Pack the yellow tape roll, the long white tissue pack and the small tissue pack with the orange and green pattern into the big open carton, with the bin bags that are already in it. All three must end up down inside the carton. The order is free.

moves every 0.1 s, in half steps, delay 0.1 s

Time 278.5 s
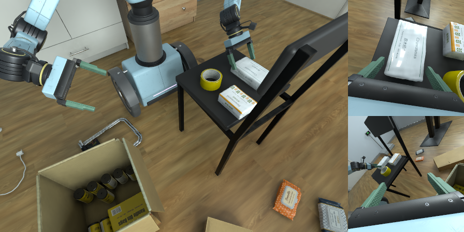C555 R441596341589546497481531407110e360588409 L578640417536576447417501444110e572590520

L513528481e504496476
L509522487e503498484
L506512494
hold
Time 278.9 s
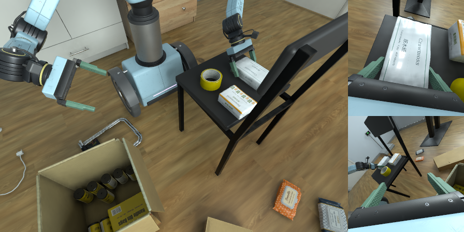C555 R441597341589546497481531407110e360588409 L581646413536576447417500444110e573589515

hold
L498498500500500500460
L500500500500500500460
L500500500500500500460
L500500500500500500460
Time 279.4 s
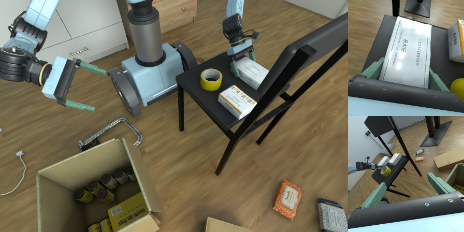C555 R441596341589546497481531407110e360588409 L581646413536576447417500444095e573589515

L500500500500500500490
L500500500500500500490
L500500500500500500490
L500500500500500500490
